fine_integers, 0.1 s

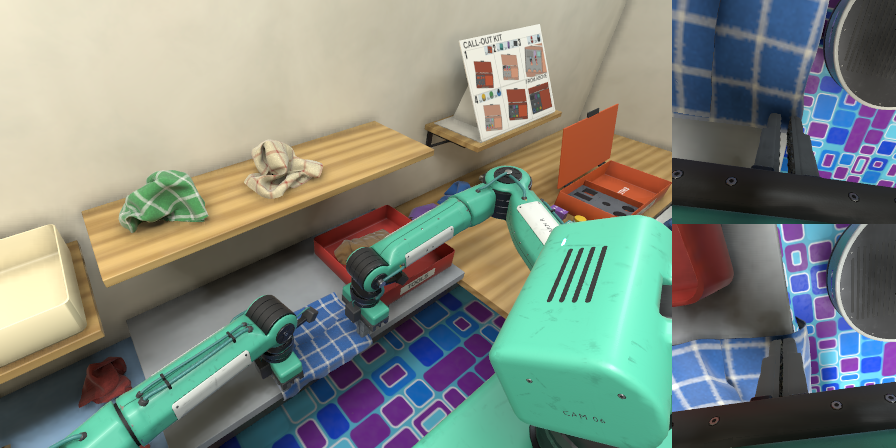R 476 -88 857, 2 0 -100, -100 -1 -2, 1. L 473 131 857, 0 -1 -100, -100 -1 0, 8. Base. Camera 65 281 1605, 64 -46 -61, -59 -81 -1
47610,-8817,85728,-22193,21963,-217,84,47308,13052,85727,22237,-22055,89,779,0,0,0

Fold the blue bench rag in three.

47044,-8826,86347,-21959,21731,-666,3000,46646,13159,86343,22495,-22318,663,3000,-8,-13,2
